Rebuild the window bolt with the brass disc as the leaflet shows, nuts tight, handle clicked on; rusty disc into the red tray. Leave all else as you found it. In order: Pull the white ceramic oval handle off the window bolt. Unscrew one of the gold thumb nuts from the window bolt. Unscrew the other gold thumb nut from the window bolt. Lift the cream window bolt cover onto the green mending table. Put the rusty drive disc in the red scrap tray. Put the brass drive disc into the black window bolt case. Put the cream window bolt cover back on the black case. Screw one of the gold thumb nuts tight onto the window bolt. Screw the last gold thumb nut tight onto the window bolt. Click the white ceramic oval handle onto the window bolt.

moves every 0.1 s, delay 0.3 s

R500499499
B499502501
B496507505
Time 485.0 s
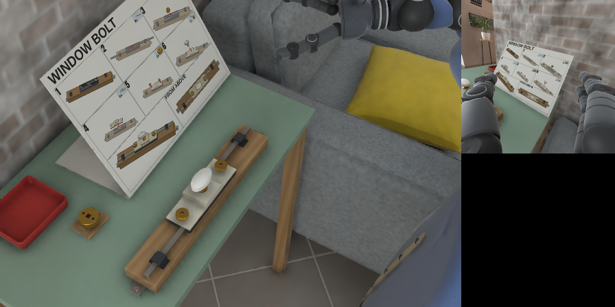C551 R528691493400508500500489599152t500408677i515590678m485590678e699749480

B491514509
R499497496 B486520513
B482527518
B478533523
B474539526
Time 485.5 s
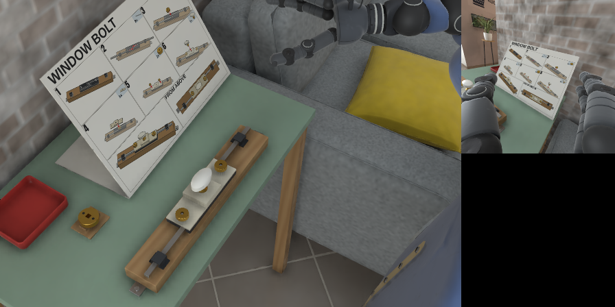C551 R523691485400508498497489599152t500408677i515590678m485590678e695749476

B470544530
B466549533
B463553536
B462556538
B460558539
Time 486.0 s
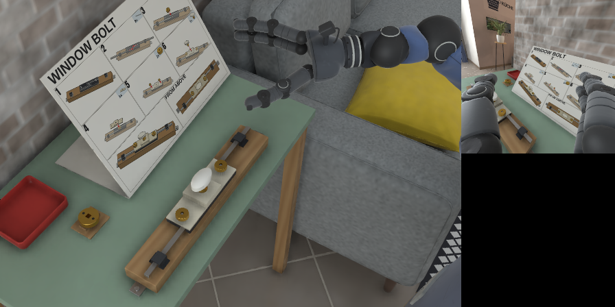C551 R507691452401508488487490599152t500408677i515590678m485590678e679749460

B459559540
B459559540
B459560540
B459559540
B461557539
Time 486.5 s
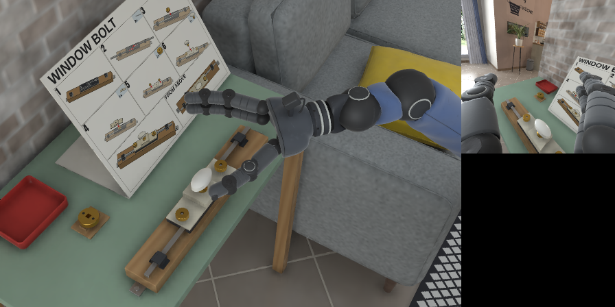C551 R489691400404508474473489596152t500408677i515590678m485590678e658749433

B463554537
B465551534
B468546531
B471541528
B475536525
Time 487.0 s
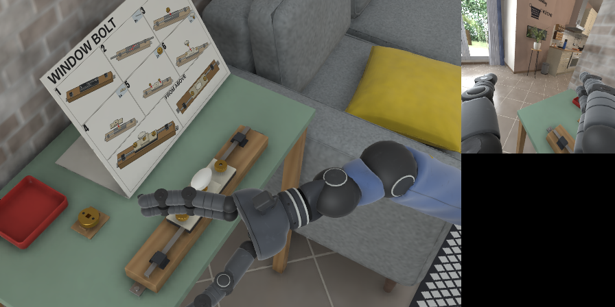C551 R479691349408508461460489591152t500408677i515590678m485590678e642749405

B480531521
B484524516
B488517511
B493511507
hold
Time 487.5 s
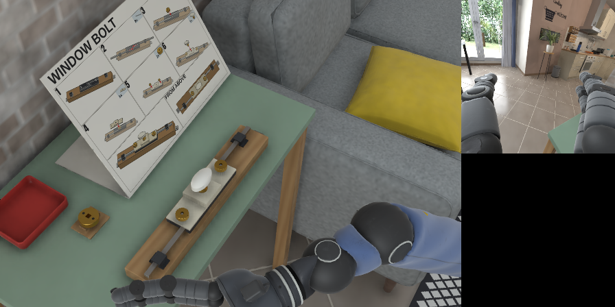C551 R477691317412508453453489587152t500408677i515590678m485590678e634749387

R500499499
hold
hold
hold
hold
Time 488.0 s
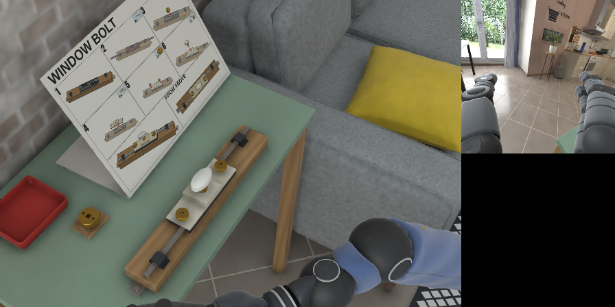C551 R476691313413508452451490587152t500408677i515590678m485590678e633749384

hold
R502499503506500503500t500506500i500494500m500494500
R503500508514501505500t500512500i500488500m500488500
R504500513522502508500t500511500i500489500m500489500
R505500517529502511500t500509499i500490499m500490499
R506502522537501513500t500507499i500489499m500490499
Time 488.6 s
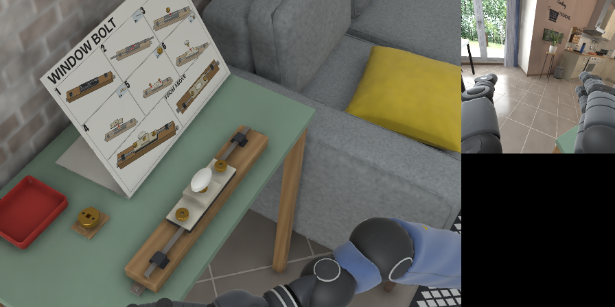C551 R477691314412508453452483586151t500412677i515586679m485586679e634748384

R507503526544501513500t500506500i500489500m500489500
R507503528547500513500t500506500i500488500m500488500
R507502528548499512500t500507500i500488500m500488500
R507502528548498511500t500508500i500488500m500488500
R507503528549497510500t500508500i500488500m500488500
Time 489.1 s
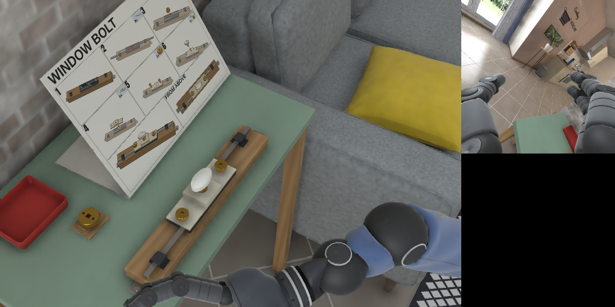C551 R480693326409516462464425556118t500427677i515567678m485567678e640744386

R507503528549497508500t500509500i500488500m500488500e512487504
R507503528549496507500t500509500i500489500m500488500e512487504
R507503528549494506500t500510500i500495500m500495500
R506504528549494504500t500510500i500496500m500496500
R506503528549493502500t500510500
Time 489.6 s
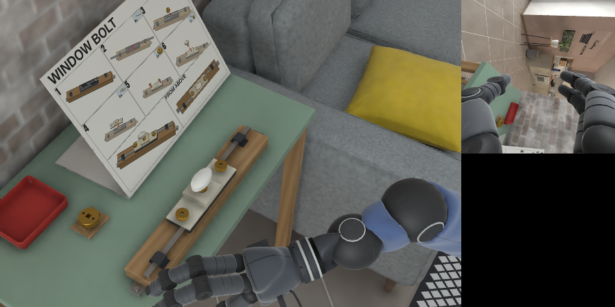C551 R483696342407526476480406473086t500439677i515548678m485549678e646738388

R507503528549492501500t500503500i500496500m500496500
R507503528549491500500t500515498i500486498m500486498e508489503
R506503528549490499500t500501500i500499500m500499500e508488503
R506503528548489497500t500515498i500493499m500493499
R506504528548489495500t500498501i500507501m500507501
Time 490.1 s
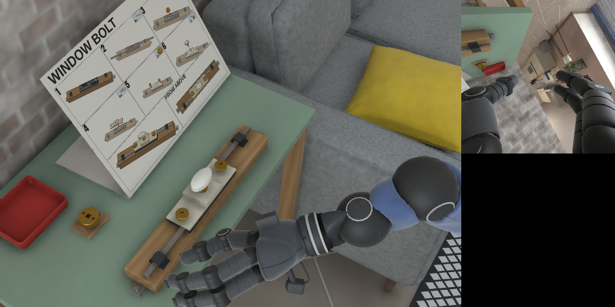C551 R487699358407536490495463407067t500452677i515542678m485542678e649732390

R506504528548488494500
R506504528548487493500
R506504528547486491500m500502500e506489504
R506505528546486490500e506486504
R506505527546485488500
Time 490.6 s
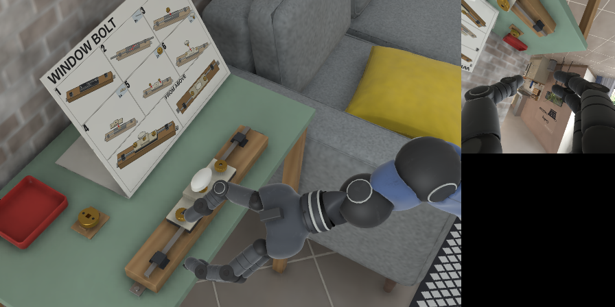C551 R490702374410544505518548414061t500458677i515541678m485541678e650726392

R505505528545484487500
R505505528544483486500
R505506528544483485500e503489502
R505507528543482483500e503487503
R504508527542482481500e502486505
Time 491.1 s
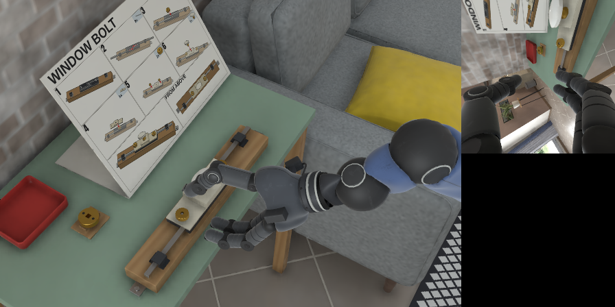C551 R493706390416551520549586485063t500457677i515543678m485542678e652719395

R503508527542481480500e501486505
R503509526540481480500
R502509522535483481500
R500509517528486483500
R498508511521490487500
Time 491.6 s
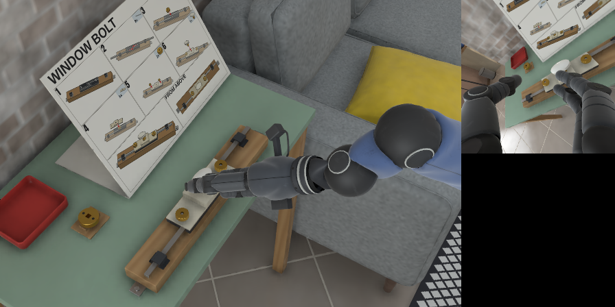C551 R495711406425557534563546562063t500457677i515543678m485542678e652711397

R498506506515493491500
R500503502508496495500
hold
hold
R500498498
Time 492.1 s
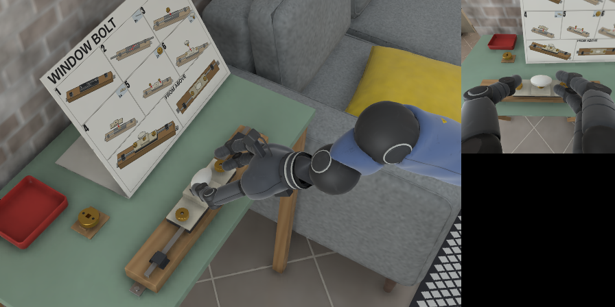C551 R494716414431559542553501585063t500457677i515543678m485542678e651707399

hold
hold
R501498498
R501497497
hold
R501497498
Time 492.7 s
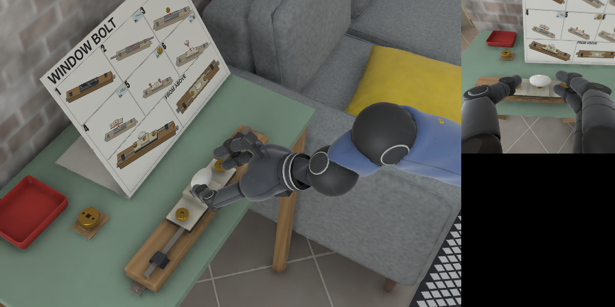C551 R494716414431559542552500585063t500457677i515543678m485542678e651707399

hold
hold
R497511503502500503500
R493523506503500505500e517531484
R491525509503500505500e514529484
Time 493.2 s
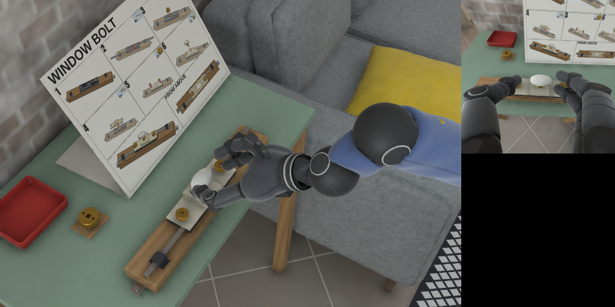C551 R495716413431559542552500585063t500457677i515543678m485542678e650707399

R489518508
R492510504
R498502501501500501500
hold
Rt500505500i500496500m500496500
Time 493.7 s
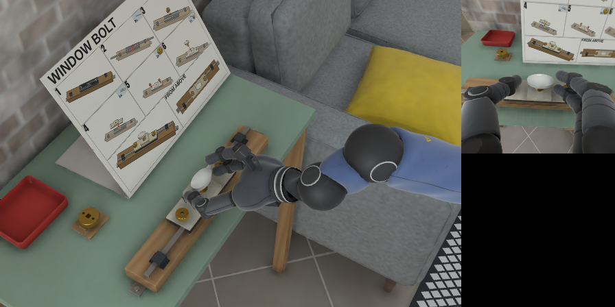C551 R489726417428554544552500585063t500457677i515543678m485542678e654715396

Rt500512500i500488500m500488500
Rt500512500i500488500m500488500
Rt500503500i500498500m500498500
Rt500503498i500500499m500498499
Rt500508497i500496498m500494498
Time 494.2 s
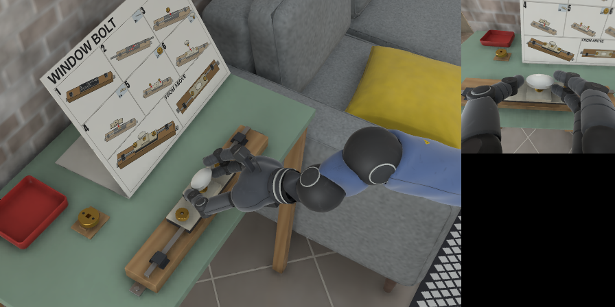C551 R490726418428553545552500585046t500466677i515533678m485535678e655716395

Rt500510497i500493498m500491498
Rm500491498
Rt500512497i500492499m500488498
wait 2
R500495499
R500492498
R500489498
R501488499
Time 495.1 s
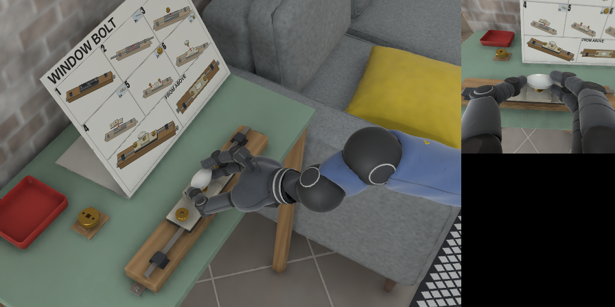C551 R490726417428553545552500585042t500468676i515531677m485534678e654716395

R500481502499500500500
R498476505498501498500
R494482515495503492500e471464520
R489491526491505486500e457450526
R488496531489507484500e454444525
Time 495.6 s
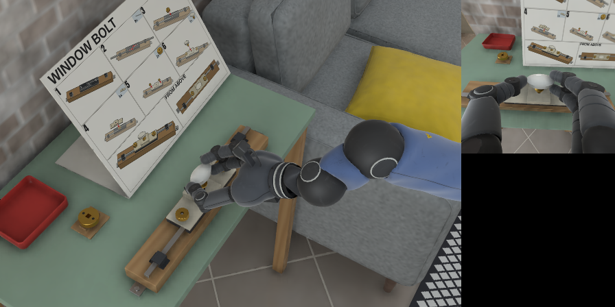C551 R489720418428554544552501585041t500468676i515531677m485534678e651710398

R491496528490507485500e460442519
R494496525491506486500e468442514
R494497524491506487500
R495499525491507488500
R498498527490509488500e472426501
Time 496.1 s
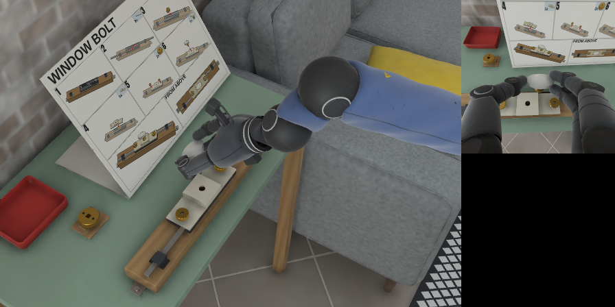C551 R485717432447575539560501580041t500468676i515531677m485534678e630682409

R501498528489510488500e468428497
R504496532488512488500e461434494
R510500535486515487500
R516499538485519488500
R523499539484522489500e448454486
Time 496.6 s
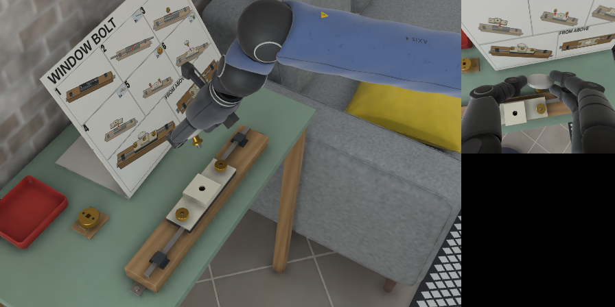C551 R484718446471591529572501569041t500468676i515531677m485534678e614645409

R528499538484523490500e446457483
R529497537485523492500e444466482
R529498534485522494500e440480483
R524500528488519496500e445494487
R519502522491514498500e451506492
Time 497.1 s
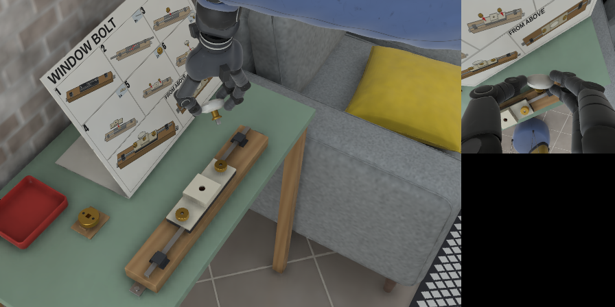C551 R495719467497600506593501538041t500468676i515531677m485534678e588621402

R517504519492512498500e452514492
R517506518492512498500e449523492
R515520515493511499500e458529497
R513536513494509499500e477533503
R510540507496505500500e493526506
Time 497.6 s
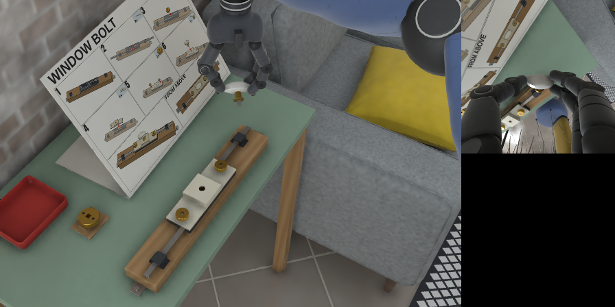C551 R507721480500599485600501508041t500468676i515531677m485534678e564622397

R505532501499502500500e503519507
R502517497
R500504497
hold
hold
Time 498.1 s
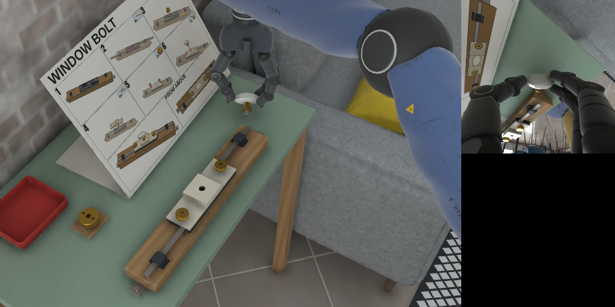C551 R511737485500597477600499497041t500468676i515531677m485534678e561631398

R502499499
hold
Ri500493498m500488497
R502498498
hold
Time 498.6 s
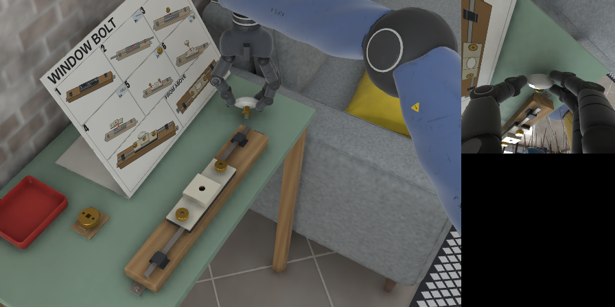C551 R511738485500597478600500497041t500468676i515531677m485534678e562631398

hold
hold
R501501498
R501504498
R501505499
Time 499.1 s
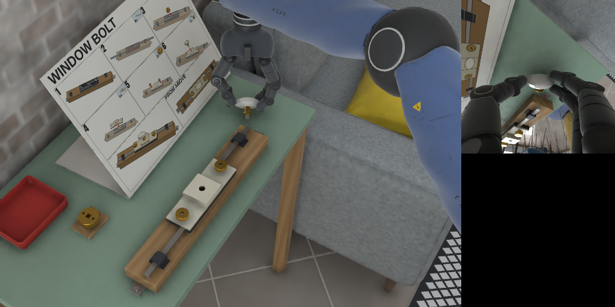C551 R511738485500597478600500497041t500468676i515530677m485534678e562631399

R501504499t500508498i500495499m500491498
R501501498t500503500i500498500m500497500
Rt500499500i500501500m500501500
Rt500498500i500502500m500502500
Rt500497500i500504500m500503500
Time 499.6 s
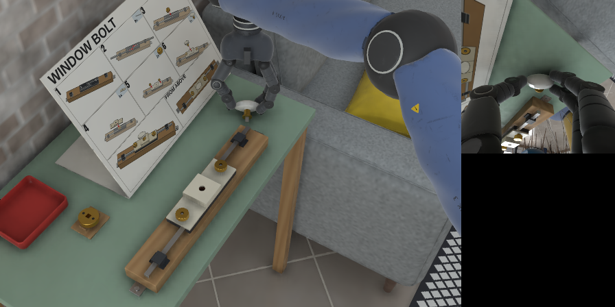C551 R511741485500597478600500497042t500467676i515531678m485534678e562632399

Rt500496500i500504500m500504500
Rt500494500i500507500m500506500
Rt500494500m500504500
hold
Ri500502500
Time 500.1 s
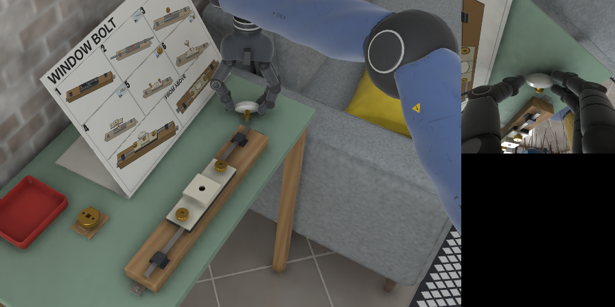C551 R511741485500597478600500497052t500462676i515536678m485539678e562632399

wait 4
R501497498
hold
hold
hold
R501480498
R500463496500502501500t500504500i500496500m500496500
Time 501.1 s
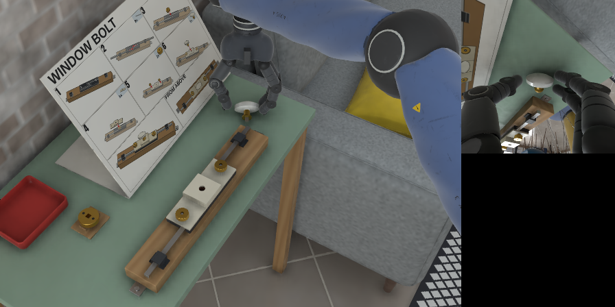C551 R511741485500597478600500497059t500458676i515540678m485540678e562632399

R498462490501513500500t500512500i500489500m500488500
R499475486502524500500i500489500m500488500e525498508
R499482484502529500500t500507500i500494500m500494500
R500487483501531499500t500503499i500497500m500497499
R498491480501533498500t500503500i500497500m500496500
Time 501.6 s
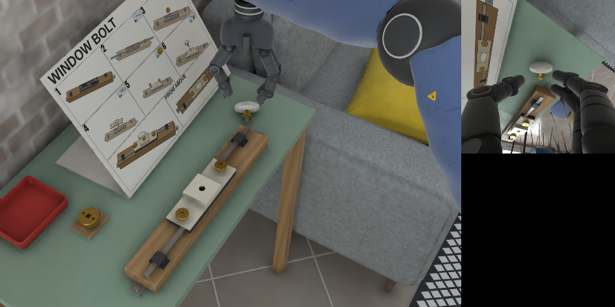C551 R510728482495598480598500479041t500468676i515531678m485531678e570624399

R496495479501535498500i500499500m500498500
R496497478501537499500i500498500m500498500
R496497478501538499500t500503500i500497500m500498500
R496498478501539498500t500500501i500500501m500499500
R495498477500540498500t500502500i500499500m500498500e519521506
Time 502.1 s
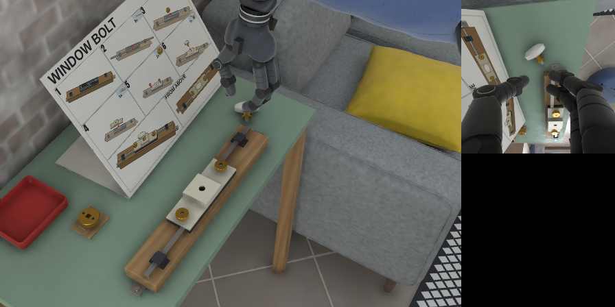C551 R508725473488599489567500426032t500472676i515528678m485527678e598629405

R495499476500540498500t500499500i500499500m500499500e513519505
R495499477500540498500e506512503
R496498477499541497500t500499500e499504501
R495498477498541497500m500501500
R495499477498541497500
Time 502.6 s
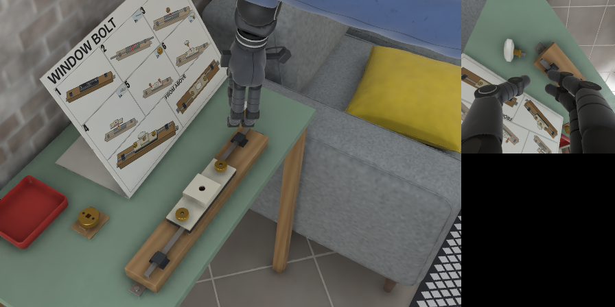C551 R505725462488599501501501400030t500473677i515526678m485525678e611638408

R495499478498541498500e489490498
R495499478498541498500e488488497
R495498477497541498500e486486496
R495499477497542499500e487486496
R495498478497542499500
